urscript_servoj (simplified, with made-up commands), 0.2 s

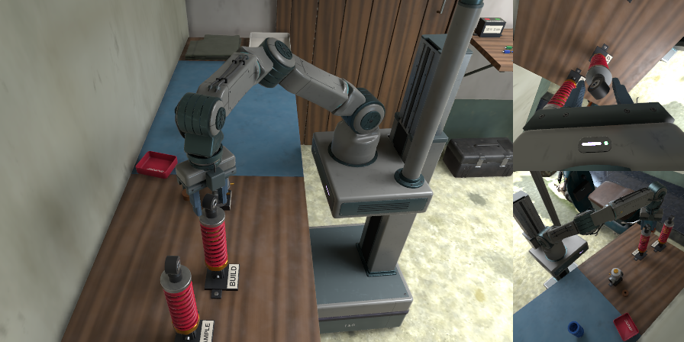R joints -12 54 72 60 -51 95 -54, 523 406 1077, 1 -1 -100, -85 -52 0, 51. Torso joints 483. Base. Camera 475 986 1662, -7 -75 -65, -100 9 0
servoj([-0.2040, 0.9401, 1.2567, 1.0428, -0.8895, 1.6567, -0.9459])
rq_move(136)
set_torso([0.483])
set_base([0.000, 0.000, 0.0000])

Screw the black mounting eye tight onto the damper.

servoj([-0.1936, 0.9821, 1.3411, 1.0379, -0.9639, 1.6981, -1.4431])
